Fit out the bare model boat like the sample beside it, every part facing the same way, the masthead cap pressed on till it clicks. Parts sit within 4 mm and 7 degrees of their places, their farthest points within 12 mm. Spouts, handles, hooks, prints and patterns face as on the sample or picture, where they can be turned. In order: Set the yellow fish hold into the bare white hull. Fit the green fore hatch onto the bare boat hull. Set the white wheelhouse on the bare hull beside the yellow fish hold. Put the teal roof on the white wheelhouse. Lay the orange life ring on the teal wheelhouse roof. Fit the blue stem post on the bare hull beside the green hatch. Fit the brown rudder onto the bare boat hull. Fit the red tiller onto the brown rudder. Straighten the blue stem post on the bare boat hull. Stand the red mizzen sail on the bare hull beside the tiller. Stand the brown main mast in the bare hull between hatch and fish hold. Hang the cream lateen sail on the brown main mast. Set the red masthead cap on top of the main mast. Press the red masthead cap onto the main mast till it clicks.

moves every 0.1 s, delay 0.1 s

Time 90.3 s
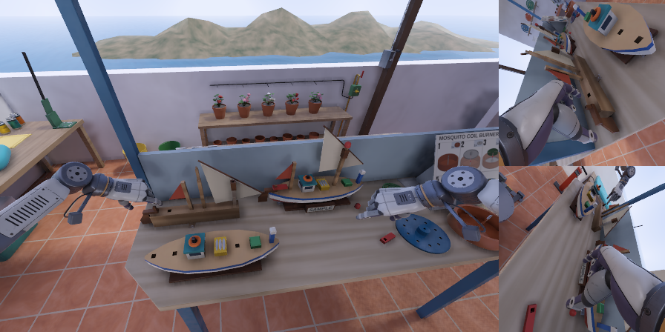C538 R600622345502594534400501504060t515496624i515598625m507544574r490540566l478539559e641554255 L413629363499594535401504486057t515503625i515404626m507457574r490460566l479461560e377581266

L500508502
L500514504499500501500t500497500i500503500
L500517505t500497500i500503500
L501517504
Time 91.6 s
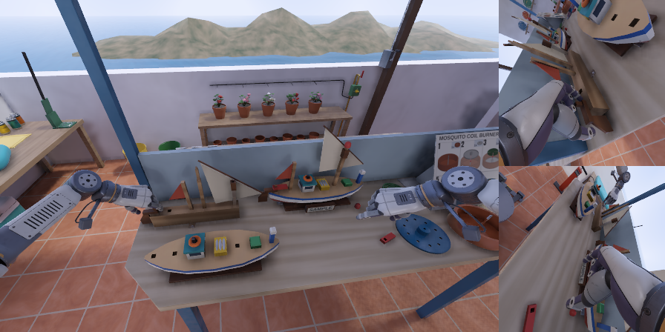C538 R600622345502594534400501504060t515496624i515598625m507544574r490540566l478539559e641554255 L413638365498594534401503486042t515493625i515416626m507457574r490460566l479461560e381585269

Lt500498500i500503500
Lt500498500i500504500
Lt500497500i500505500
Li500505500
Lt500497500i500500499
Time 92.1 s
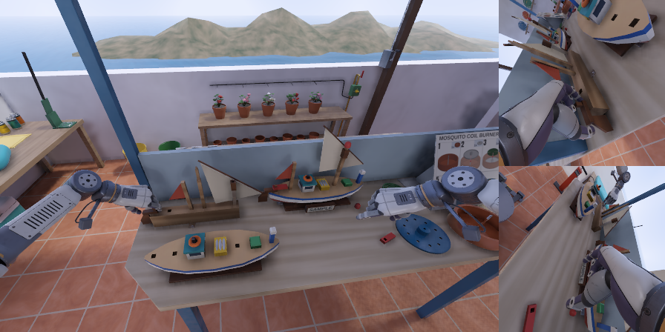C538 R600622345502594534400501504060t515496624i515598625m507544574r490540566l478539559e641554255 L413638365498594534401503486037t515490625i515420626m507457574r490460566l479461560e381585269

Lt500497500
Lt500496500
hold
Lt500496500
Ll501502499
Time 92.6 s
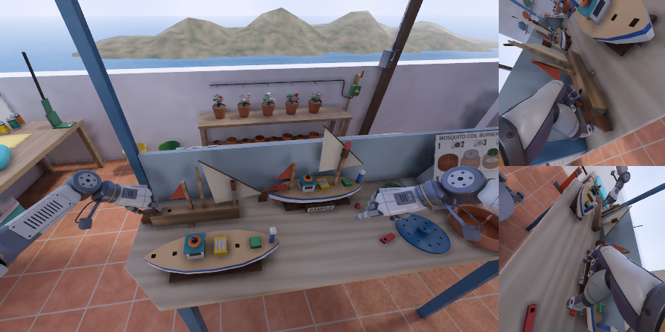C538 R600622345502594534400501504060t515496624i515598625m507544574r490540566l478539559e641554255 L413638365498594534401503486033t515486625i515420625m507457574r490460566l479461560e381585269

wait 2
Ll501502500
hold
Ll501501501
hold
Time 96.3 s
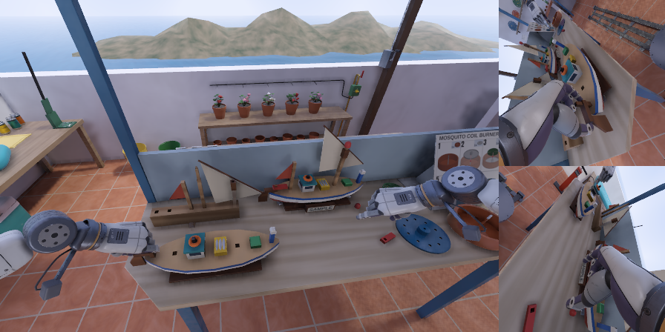C538 R600622345502594534400501504060t515496624i515598625m507544574r490540566l478539559e641554255 L428630322492594532401497485032t515485625i515419625m507457574r490460566l480465560e364572238

L500503500
hold
hold
hold
L500502500
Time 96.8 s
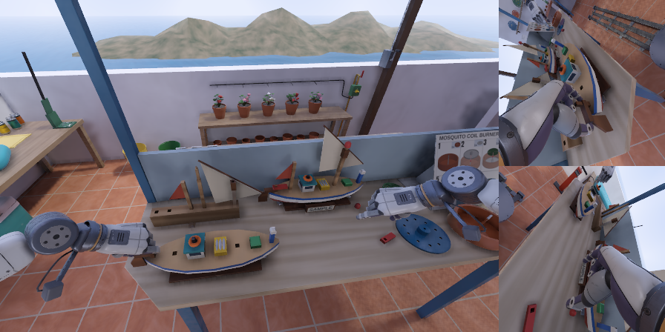C538 R600622345502594534400501504060t515496624i515598625m507544574r490540566l478539559e641554255 L428631322492594532401497485032t515485625i515419625m507457574r490460566l480465560e364573238

L500504500
L500506500
L500506500
L500506500
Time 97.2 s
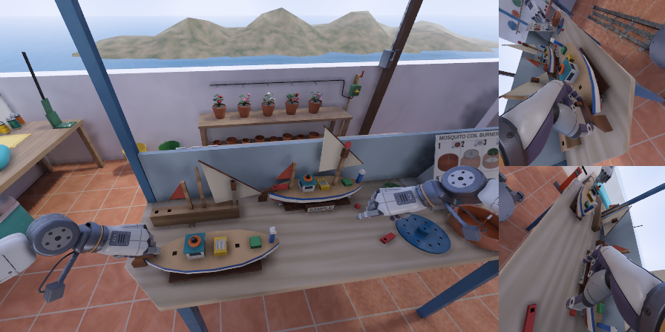C538 R600622345502594534400501504060t515496624i515598625m507544574r490540566l478539559e641554255 L428633322492594532401497485032t515485625i515419625m507457574r490460566l480465560e364573238

L500505500
L500503500
hold
hold
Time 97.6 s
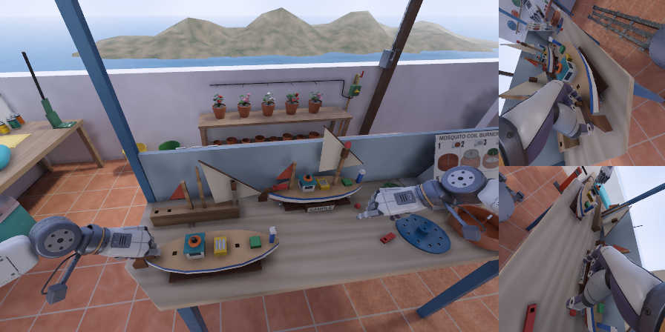C538 R600622345502594534400501504060t515496624i515598625m507544574r490540566l478539559e641554255 L428634322492594532401497485032t515485625i515419625m507457574r490460566l480465560e364574238

R505503500500498500500 Li500501500l501501501
R510506500500495500500 Lt500499500l500500501
R518511501500490500500 Lt500501500i500499500l500500499
R524515501500487500500 L500499500t500504500i500497500l500499499
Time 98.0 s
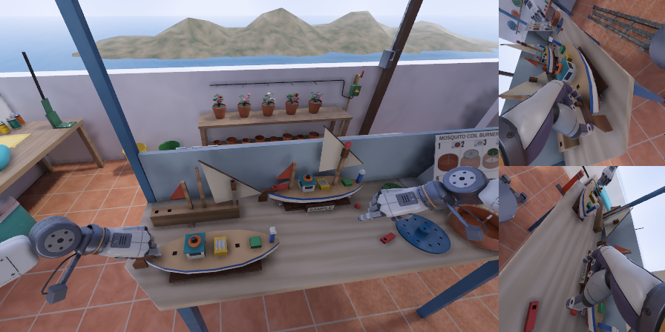C538 R602624345501594534400501500060t515496624i515598625m507544574r490540566l478539559e641554255 L428634322492594532401497485032t515485625i515419625m507457574r490460566l480465561e364574238

R531519501500484500500 L500495499t500506500i500495500
R534522501500482500500 L500489498t500509500i500493500l500499500
R536522502500480500500 L500480496l500499500
R535523502500480500500 L498473494500498500500l500499500
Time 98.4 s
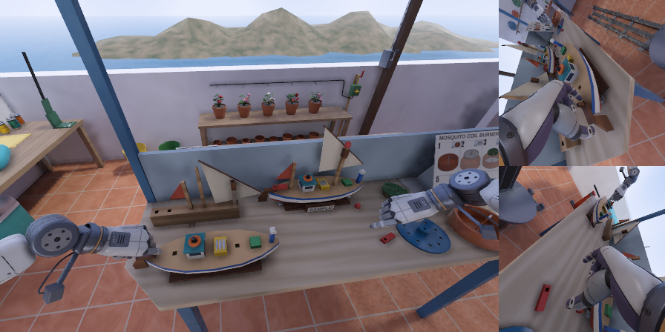C538 R614631345493594533402500478060t515496624i515598625m507544574r490540566l478539559e639555262 L428632321492594532401497485043t515493625i515412625m507457574r490460566l479464560e364573238

R531523502500483500500 L488471490500493500500l500499500
R525523502500486500500 L476474486500487500500l500499500
R515520502500491500500 L467481484501482499500l500499500
R506517502e492512512 L463488484501480499500l500499500
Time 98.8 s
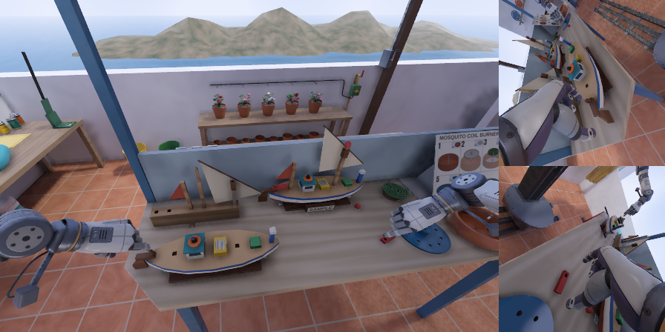C538 R625640345485594531410499457060t515496624i515598625m507544574r490540566l478539559e634558274 L422621317488594531404497474047t515495625i515411625m507457574r490460566l479463560e362566231

R501511501e497509503 L462494484501479499500l500499500
L462498484501479500500l500499500
L462503484501480500500l500499500
L463506485501480499500
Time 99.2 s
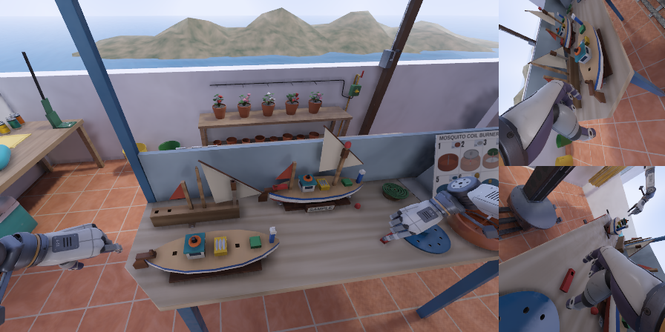C538 R626644346484594531410499456060t515496624i515598625m507544574r490540566l478539559e632562278 L407619311481594528414498448047t515495625i515411625m507457574r490460566l479462560e361553217

L465508486501482499500
L470508488500484499500
L478506491500488500500
L485504494500492500500
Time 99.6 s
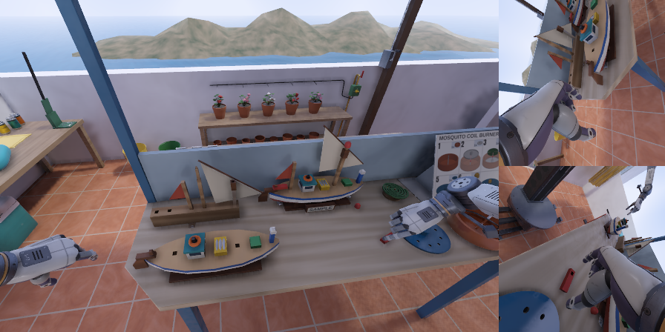C538 R626644346484594531410500456060t515496624i515598625m507544574r490540566l478539559e632561278 L394622305476594524429500430047t515495625i515411625m507457574r490460566l479461560e363544208

L492502497
hold
L500501500500499500500
hold
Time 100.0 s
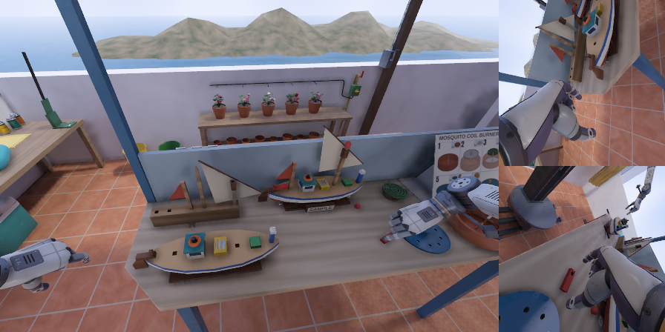C538 R626644346484594531410500456060t515496624i515598625m507544574r490540566l478539559e632561277 L391622304475594523432500426047t515495625i515411625m507457574r490460566l479461560e363542206

hold
hold
R499506501t500505500i500494500
R498513502e496509503
R497519503500500499500t500505500i500495500e495515505 Le501503500
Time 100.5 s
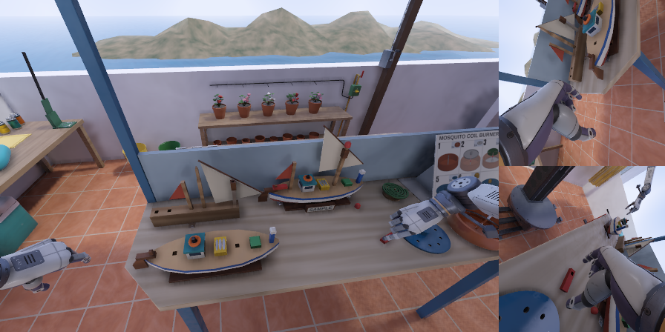C538 R626644346484594531410500456057t515498624i515596625m507544574r490540566l478539559e632562278 L391623304475594523433500426047t515495625i515411625m507457574r490460566l479461560e363542206

R498521504t500505500i500494500e494516505
R499518503t500505500i500494500e495515506
R499513502t500505500i500494500
Rt500505500i500494500
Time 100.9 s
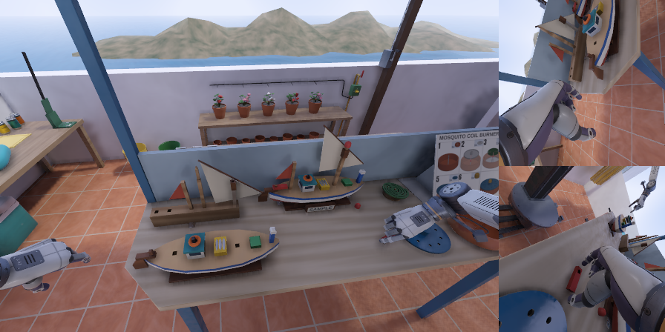C538 R625651347485594531410500456046t515504624i515587625m507544574r490540566l478539559e630567280 L391622304475594523433500426047t515495625i515411625m507457574r490460566l479461560e363542206

R499502501t500504500i500494500
Rt500504500i500495500
Rt500504500i500495500
Rt500504500i500495500
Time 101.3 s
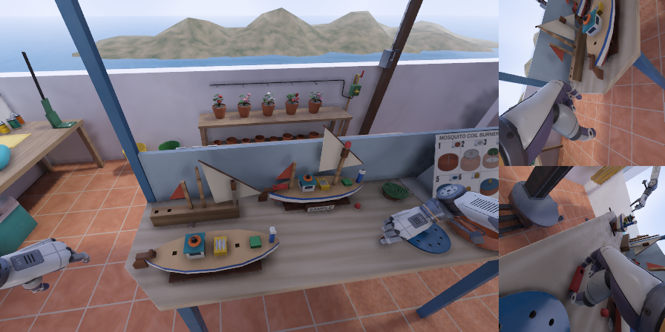C538 R625653348485594531410500456037t515510624i515580625m507544574r490540566l478539559e630569281 L391622304475594523433500426047t515495625i515411625m507457574r490460566l479461560e363542206

Rt500503500
Rt500508499i501491499m500500498r500500498l500500499
Rt501514499i502486498m500500497r500500497l501500497
Rt501514499m500500497r500500497
Rt501516499i501485498m500500497r500500497l501501497
Ri501485498m500500497r500500497
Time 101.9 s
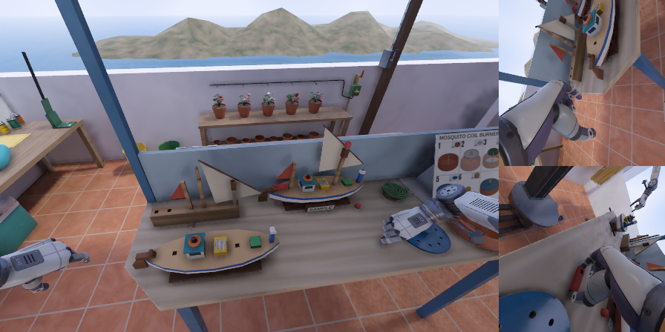C538 R625653347485594531410500456035t515511624i515578625m507544571r490540563l479539556e630568281 L391622304475594523433500426047t515495625i515411625m507457574r490460566l479461560e363542206

Rm500500497r500500497l500500498
Rm500500497r500500497l500500498
hold
Rm500500497r500501497l500501498
Rl501500502
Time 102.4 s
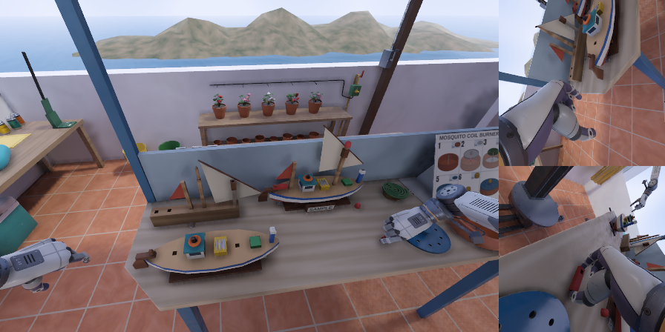C538 R625653347485594531410500456035t515512625i514578625m507544566r490540558l479540553e630568281 L391622304475594523433500426047t515495625i515411625m507457574r490460566l479461560e363542206

hold
hold
Rl501499502
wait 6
R499492500
R496484499
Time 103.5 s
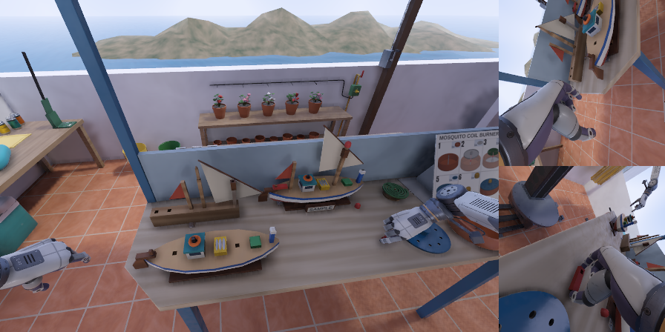C538 R625653347485594531410500456035t515512625i514578625m507544564r490541557l479539556e630568281 L391622304475594523433500426047t515495625i515411625m507457574r490460566l479461560e363542206

R485476498501501500500
R472473496
R458471494500502500500
R451471493500503501500
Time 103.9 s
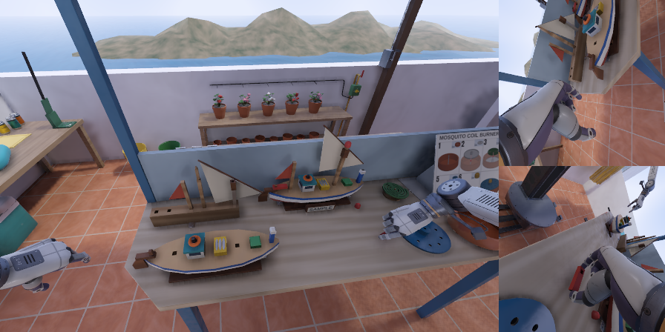C538 R619645347486594532410501457035t515512625i514578625m507544564r490541557l479539556e633564275 L391622304475594523433500426047t515495625i515411625m507457574r490460566l479461560e363542206

R447471493500503501500
R446470493500503501500
R446471493
R446471492500502500500
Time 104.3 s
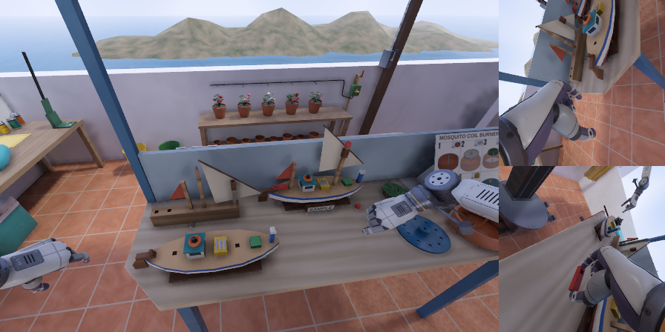C538 R600634344487594532408501460034t515512625i514578625m507544564r490541557l479539556e637559268 L391622304475594523433500426047t515495625i515411625m507457574r490460566l479461560e363542206

R446471492500502500500
R446471493500503501500
R445471493499503501500
R446472493499503501500
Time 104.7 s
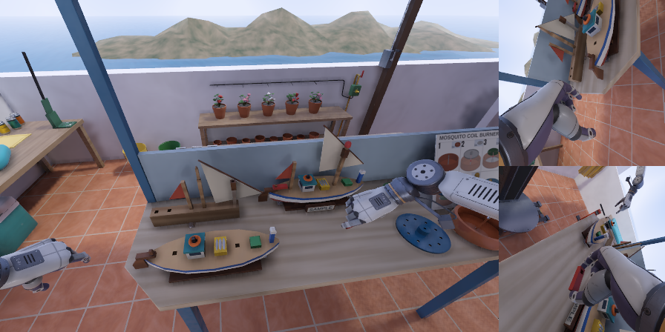C538 R579623341488594533407501463034t515512625i514578625m507544564r490541557l479539556e637557267 L391622304475594523433500426047t515495625i515411625m507457574r490460566l479461560e363542206

R445474493500503501500
R444477492
R442480492500502500500e489496526
R441484492500503500500
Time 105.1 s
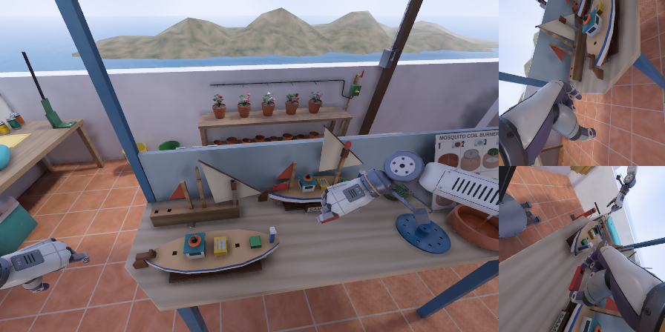C538 R557612339489594533406500466034t515512625i514578625m507544564r490541557l479539556e635557272 L391622304475594523433500426047t515495625i515411625m507457574r490460566l479461560e363542206

R441489493500503500500
R439493492500503501500
R439496492500503501500
R439498492500503501500e468497541
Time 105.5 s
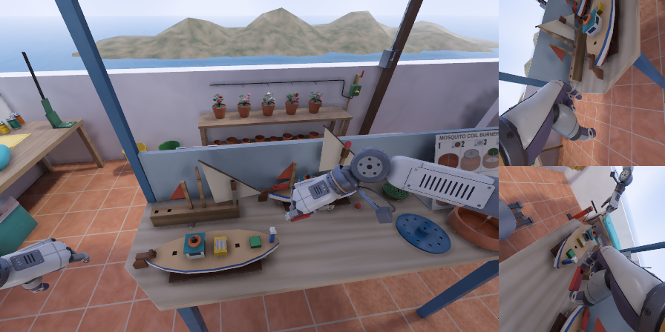C538 R534608336490594533405501470034t515512625i514578625m507544564r490541557l479539556e628556285 L391622304475594523433500426047t515495625i515411625m507457574r490460566l479461560e363542206

R438499492500503501500
R439500492500503500500
R439501491500503500500
R439500491
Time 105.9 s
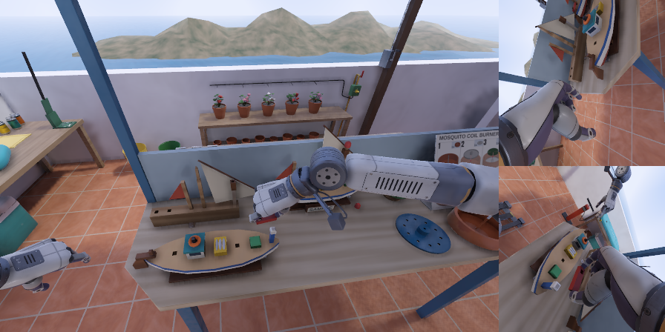C538 R510607333491594533404500474034t515512625i514578625m507544564r490541557l479539556e615556301 L391622304475594523433500426047t515495625i515411625m507457574r490460566l479461560e363543206

R439500492500503501500
R439500492500503501500e446500530
R439500492500503501500e443499526
R439499492501502500500e441499522 Le500501499
